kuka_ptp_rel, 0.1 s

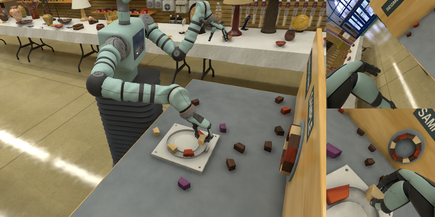R joints 28 88 -32 95 79 -56 55, 499 -506 79, 0 -1 -100, 97 -25 1, 20, tips 13 24 104, 18 56 105, 3 57 105. L joints 65 -15 32 112 43 -163 48, 520 209 238, 0 0 -100, -100 0 0, 81, tips 13 10 103, 18 -89 104, 3 -90 105. Torso joints 284. Base. Camera 551 -1176 676, -24 79 -56, 97 24 -8

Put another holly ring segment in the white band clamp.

R: PTP_REL {A1 -0.48, A2 -1.00, A3 -0.25, A4 -0.84, A5 -0.92, A6 0.89, A7 0.12}
R: GRIP(5.0)
L: PTP_REL {A1 -0.02, A2 0.02, A3 -0.06, A4 -0.06, A5 -0.02, A6 0.05, A7 0.02}
